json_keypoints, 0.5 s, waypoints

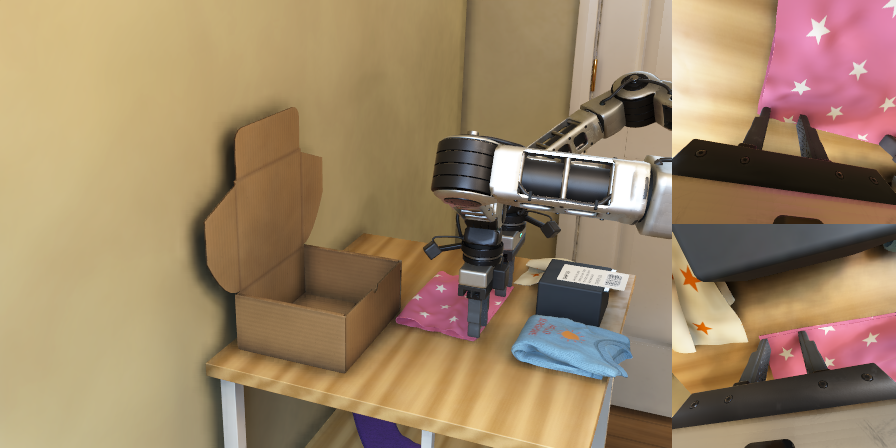R 468 -24 16, 0 0 -100, -31 95 0, 40. L 414 149 15, 0 0 -100, 31 -95 0, 38. Base. Camera -257 1237 652, 64 -69 -34, -74 -68 0
{"right": {"points": [468.2, -23.8, 135.5, 477.6, -52.1, 15.5, 458.9, 4.9, 15.5]}, "left": {"points": [414.6, 149.1, 134.9, 423.1, 121.7, 14.8, 405.0, 176.8, 15.0]}, "base": [0.0, 0.0, 0.000]}

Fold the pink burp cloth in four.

{"right": {"points": [471.4, -34.4, 138.8, 481.8, -66.8, 18.8, 461.0, -2.0, 18.8]}, "left": {"points": [412.1, 157.6, 138.6, 421.6, 126.6, 18.4, 401.0, 189.5, 18.8]}, "base": [0.0, 0.1, 0.000]}
